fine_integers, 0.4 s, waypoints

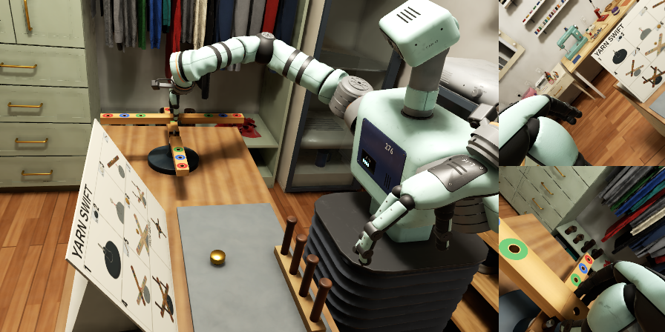R 554 -389 161, 0 0 -100, 3 -100 0, 27, tips 13 19 105, 18 58 106, 4 59 105. L 381 431 371, 0 0 -100, -100 0 0, 81, tips 13 10 103, 18 -89 104, 3 -90 105. Base. Camera 647 684 626, -27 -83 -50, -96 24 13
55391,-38886,16088,31397,411,36,2700,1253,1898,10452,1838,5825,10559,351,5892,10504,38098,43123,37104,22207,-22181,-11,8060,1269,1032,10331,1783,-8904,10426,346,-8953,10525,0,0,0

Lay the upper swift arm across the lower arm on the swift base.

55439,-38692,15288,31424,433,-77,1221,1458,3594,9955,1766,4665,10258,362,5337,10329,38136,43167,37046,22214,-22188,0,8060,1269,1032,10331,1783,-8904,10426,346,-8953,10525,-20,-23,0
